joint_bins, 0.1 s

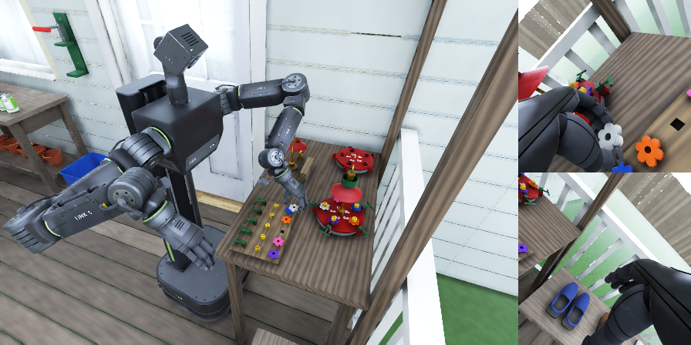R joints 142 98 -115 125 88 -81 19, 402 -380 249, 0 0 -100, 99 17 0, 81, tips 13 -10 103, 18 89 104, 3 90 105, -11 90 102, -24 88 86. L joints 108 19 -122 116 53 -68 111, 492 22 76, 3 0 -100, -100 -2 -3, 31, tips 12 -17 104, 20 -60 105, 5 -61 105, -8 -34 49, -18 -34 44. Torso joints 676. Base. Camera 711 -630 774, -38 68 -62, 88 48 0

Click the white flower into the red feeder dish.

128 128 128 128 128 128 128 255 128 128 128 128 128 128 128 128 128 128 128 128 128 128 128 135 143 124 133 129 133 118 51 128 128 128 128 128 128 128 128 128 128 127 127 128 128 128 128 128 128 128
